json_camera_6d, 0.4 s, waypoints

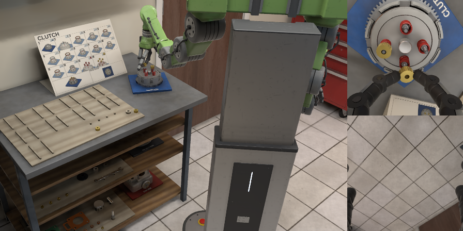R 605 -82 1770, -3 83 55, -100 -6 3, 126, tips 18 -74 147, 18 74 147, -18 74 147, -18 -74 147. L -131 -265 1947, -5 85 52, -53 42 -74, 126, tips 18 102 129, 18 -104 128, -18 -13 146, -18 18 150. Base. Camera 976, 3 -83 -55
{"right": {"position": [0.605, -0.082, 1.770], "rotation": [-0.059, 0.549, -0.834, -0.998, -0.059, 0.032], "gripper": 0.126, "thumb": [0.018, -0.074, 0.147], "index": [0.018, 0.074, 0.147], "middle": [-0.018, 0.074, 0.147], "ring": [-0.018, -0.074, 0.147]}, "left": {"position": [-0.131, -0.265, 1.947], "rotation": [0.848, 0.314, -0.427, -0.527, 0.423, -0.737], "gripper": 0.126, "thumb": [0.018, 0.102, 0.129], "index": [0.018, -0.104, 0.128], "middle": [-0.018, -0.013, 0.146], "ring": [-0.018, 0.018, 0.150]}, "base": [0.000, 0.000, 0.000]}

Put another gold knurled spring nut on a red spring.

{"right": {"position": [0.606, -0.082, 1.770], "rotation": [-0.059, 0.549, -0.834, -0.998, -0.060, 0.032], "gripper": 0.126, "thumb": [0.018, -0.074, 0.147], "index": [0.018, 0.074, 0.147], "middle": [-0.018, 0.074, 0.147], "ring": [-0.018, -0.074, 0.147]}, "left": {"position": [-0.130, -0.260, 1.954], "rotation": [0.848, 0.312, -0.428, -0.517, 0.307, -0.799], "gripper": 0.126, "thumb": [0.018, 0.102, 0.130], "index": [0.018, -0.105, 0.126], "middle": [-0.018, -0.005, 0.143], "ring": [-0.018, 0.010, 0.147]}, "base": [0.000, 0.000, 0.000]}
